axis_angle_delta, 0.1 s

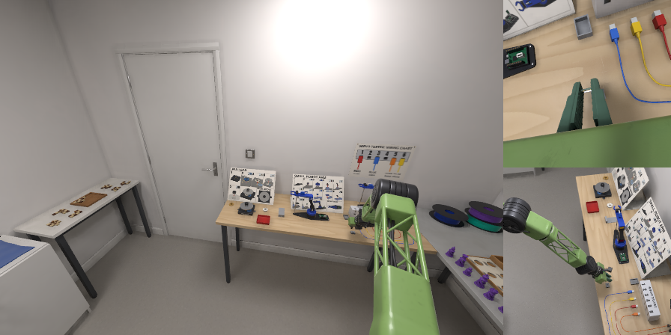R 1140 -312 54, 61 0 -79, 0 -100 0, 15. Base. Camera 30 211 970, 89 16 -42, 18 -98 0

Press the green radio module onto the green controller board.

position: 2.6 3.3 0.8; rotation: -0.80 0.56 -0.21 0.2; gripper: 0.0
base: 0.0 0.0 0.0
